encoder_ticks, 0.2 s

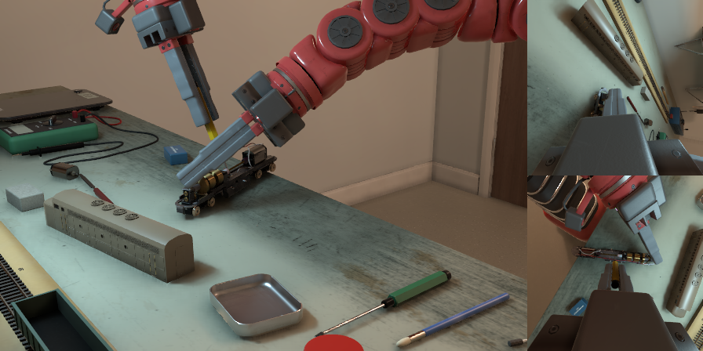R joints 55 24 -23 2 5 -33 -124, 590 -254 948, -18 33 -93, 90 44 -2, 10. L joints -28 9 -10 15 -48 -13 110, 653 -186 899, 79 -22 -57, 44 -45 78, 0. Torso joints 830. Camera 991 447 1140, -54 -78 -32, -82 58 -3
2676,2323,1782,2066,2101,1678,633,10,1726,2149,1938,2215,1504,1904,3300,0,830

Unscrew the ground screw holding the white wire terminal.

2676,2323,1782,2066,2100,1679,633,1,1726,2150,1938,2214,1505,1904,3300,0,830
